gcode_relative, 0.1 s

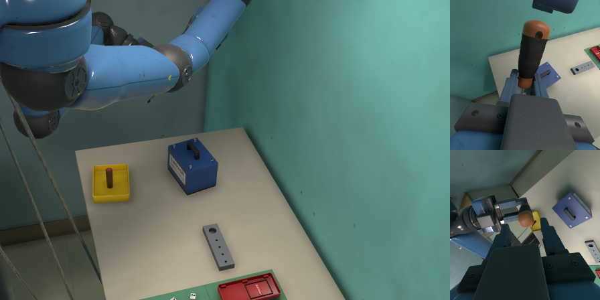R 456 304 373, -40 33 -85, 76 -40 -51, 55. L 411 343 279, 74 -37 -57, -49 -87 -7, 27. Base. Camera 65 -897 1076, 31 71 -63, 94 -34 9

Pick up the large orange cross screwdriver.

T1 G91 G1 X-4.9 Y4.0 Z-10.3
T2 G91 G1 X0.0 Y0.0 Z0.0 A0.2 B0.0 C-0.1 S0.3
